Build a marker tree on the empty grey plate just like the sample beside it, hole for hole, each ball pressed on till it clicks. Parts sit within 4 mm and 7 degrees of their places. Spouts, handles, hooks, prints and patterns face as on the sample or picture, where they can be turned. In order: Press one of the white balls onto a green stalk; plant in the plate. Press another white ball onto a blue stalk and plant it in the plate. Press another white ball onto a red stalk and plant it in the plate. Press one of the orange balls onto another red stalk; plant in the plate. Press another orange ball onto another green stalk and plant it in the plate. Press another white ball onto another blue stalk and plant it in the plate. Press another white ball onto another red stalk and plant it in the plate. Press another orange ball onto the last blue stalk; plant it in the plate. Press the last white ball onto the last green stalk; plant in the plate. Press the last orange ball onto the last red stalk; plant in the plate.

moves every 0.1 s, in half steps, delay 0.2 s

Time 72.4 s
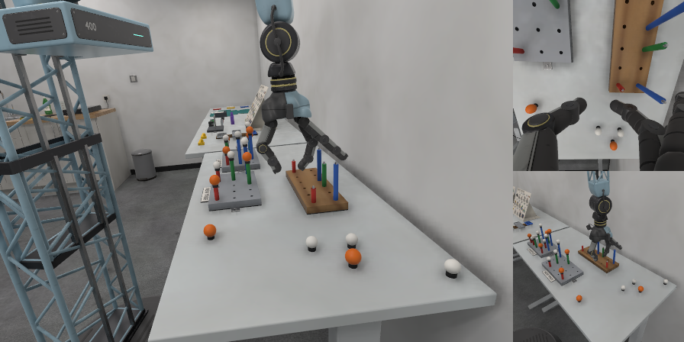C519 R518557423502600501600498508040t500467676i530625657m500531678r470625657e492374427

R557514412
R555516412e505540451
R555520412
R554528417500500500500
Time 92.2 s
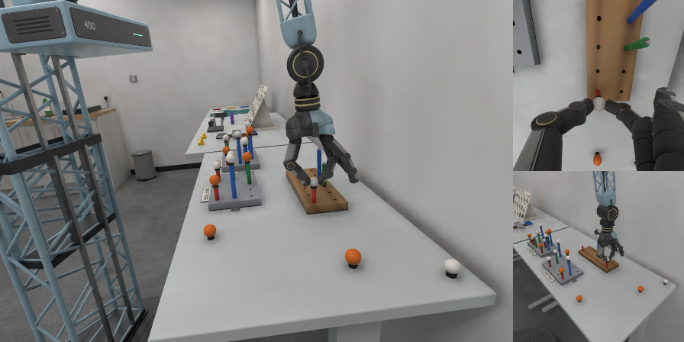C519 R532568428505600500600494507015t500481674i530605672m500519677r470594676e499388430

R500506500
R498480501
R493450504
R482422509
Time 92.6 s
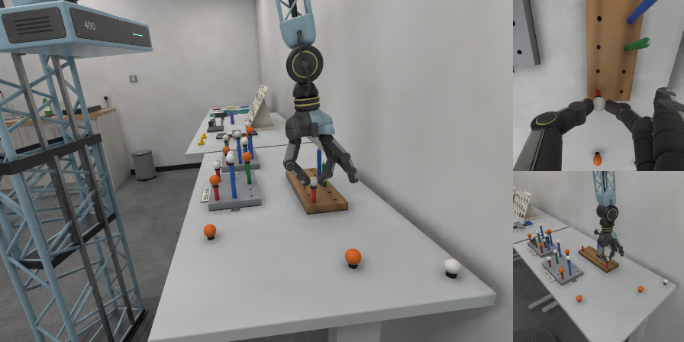C519 R532568428506600500600494507015t500481674i530605672m500519678r470594676e499387430

R456422522
R435436534499500502500
R416454543
R407466548
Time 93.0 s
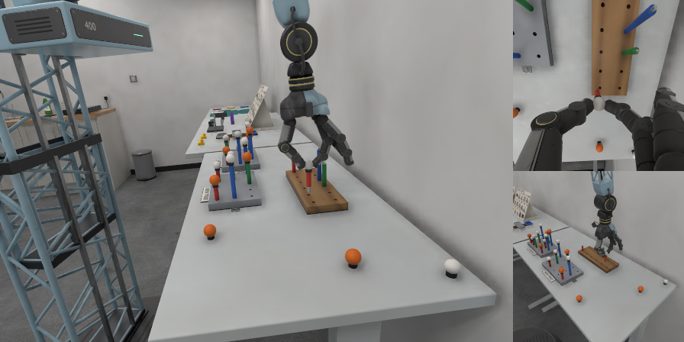C519 R527555430506600500600494507015t500480674i530605672m500519678r470594676e493374432

R404476549
R404482549
R402488552
R404496551
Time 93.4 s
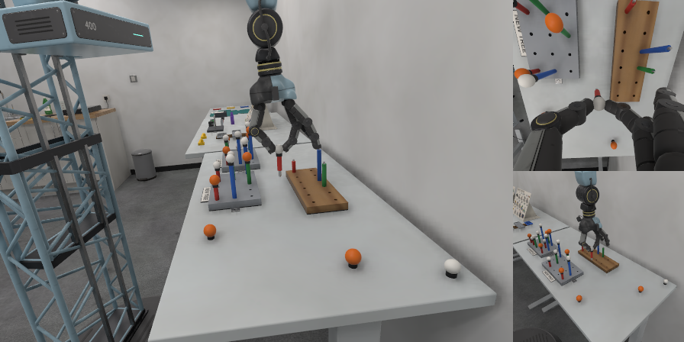C519 R509547440505600500600495507015t500480674i530605672m500519678r470594676e488363441

R407510548
R413526545e519530532
R429548536e535556524
R449564526e545574519
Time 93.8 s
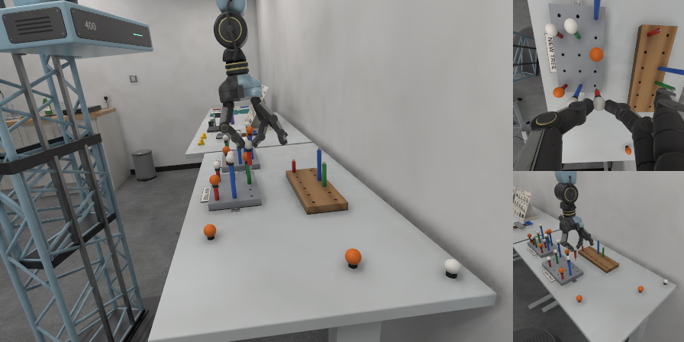C519 R488546450505600500600495507015t500480674i530605672m500519678r470594676e486361451

R471564514e541574512
R487550506e530558504
R496528501e516532500
Re506512498
